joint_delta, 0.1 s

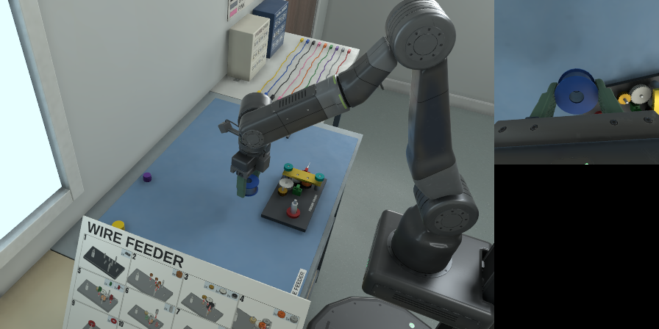R joints -18 32 92 0 55 28, 519 82 944, 1 0 -100, -17 -99 0, 54. Torso joints 440. Base. Camera 253 843 1688, 26 -72 -64, -92 -39 7

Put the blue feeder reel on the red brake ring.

R491427598500480509491 B500500500
